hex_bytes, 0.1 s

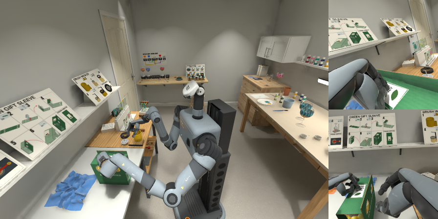R -273 607 771, -32 76 -57, -92 -10 38, 6, tips 17 30 124, 25 62 125, 6 44 74, -13 40 66. L -422 702 651, -14 82 56, 75 46 -48, 0, tips 24 -44 81, 24 -48 124, 6 -44 75, -13 -40 67. Base. Camera 924, -3 48 88, 100 6 0

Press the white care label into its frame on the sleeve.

800800800800800800EF48008008008008008008008008008008008008408427DC800800800FFF800800800800800800800800800800800800800800800
